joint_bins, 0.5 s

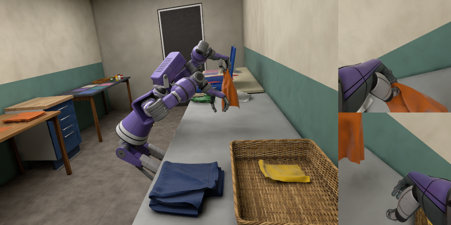R joints 149 68 -84 115 -98 82 -137, 529 -257 202, 5 0 -100, 99 9 5, 35, tips 15 22 124, 21 72 125, 4 72 125, -13 73 121. L joints 162 6 -77 69 65 -112 77, 580 2 381, 22 7 -97, -87 -43 -23, 0, tips 17 -44 122, 21 -58 125, 4 -57 124, -12 -54 121. Torso joints 255. Base. Camera 561 -1602 608, -23 93 -28, 97 20 -12

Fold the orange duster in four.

128 128 128 128 128 128 128 92 128 128 128 128 128 128 128 128 128 128 128 128 123 134 138 156 141 117 154 2 128 128 128 128 128 128 128 128 128 128 128 128 127 128 128 128
